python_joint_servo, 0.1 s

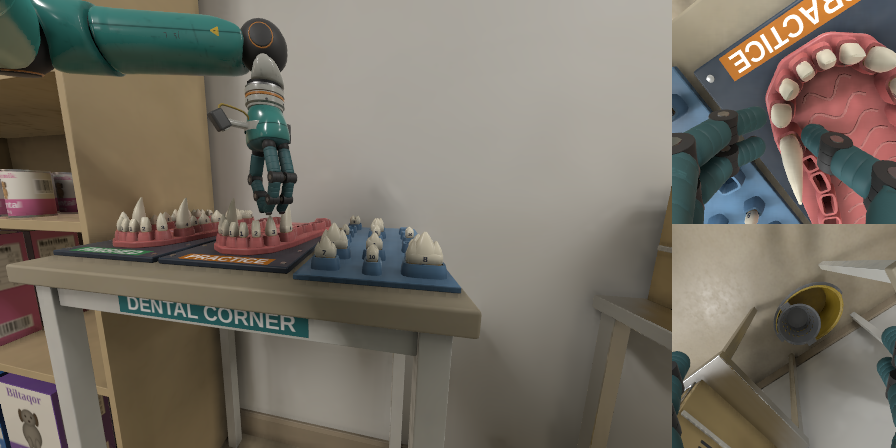R joints 142 58 -79 102 121 -98 -13, 433 -72 196, 0 0 -100, 0 100 0, 126, tips 0 -75 146, 12 74 147, -12 74 147. L joints 138 123 -100 128 -74 94 122, 340 413 69, -1 -1 -100, 1 100 -1, 23, tips 0 21 146, 12 -20 147, -12 -20 147. Torso joints 378. Base. Head 46 8. Camera 159 66 89, 69 71 -14, 72 -70 0
right.servo_j([2.482, 1.016, -1.372, 1.774, 2.109, -1.704, -0.230])
right.gripper.move(0.126)
right.move_thumb(0.000, -0.075, 0.146)
right.move_index(0.012, 0.074, 0.147)
right.move_middle(-0.012, 0.074, 0.147)
left.servo_j([2.406, 2.142, -1.754, 2.234, -1.292, 1.645, 2.133])
left.gripper.move(0.023)
left.move_thumb(0.000, 0.021, 0.146)
left.move_index(0.012, -0.020, 0.147)
left.move_middle(-0.012, -0.020, 0.147)
torso.move(0.378)
base.move(0.000, 0.000, 0.000)
head.move(0.800, 0.145)

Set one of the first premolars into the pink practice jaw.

right.servo_j([2.482, 1.016, -1.372, 1.773, 2.109, -1.705, -0.230])
left.servo_j([2.502, 2.084, -1.755, 2.164, -1.247, 1.726, 2.071])
left.gripper.move(0.024)
left.move_thumb(0.000, 0.022, 0.146)
